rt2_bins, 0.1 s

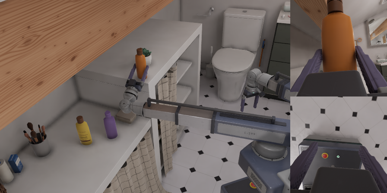R 466 -27 663, 0 0 -100, 0 -100 0, 80. L 628 586 1019, 64 -58 50, -67 -75 0, 61. Camera -620 887 1733, 79 -19 -58, -29 -95 -8

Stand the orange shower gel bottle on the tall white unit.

0 128 128 126 128 128 128 0 128 128 126 128 128 128 92
